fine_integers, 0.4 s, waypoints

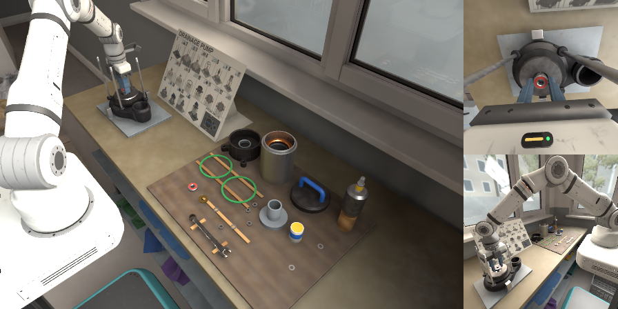R 488 492 107, 1 1 -100, 1 -100 -1, 31. Base. Camera 45 -650 809, 49 55 -68, 74 -67 -1
48796,49231,10663,-31341,-78,-105,3077,0,0,0

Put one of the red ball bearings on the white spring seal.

48821,49245,9696,-31334,-78,-113,2212,-9,0,0
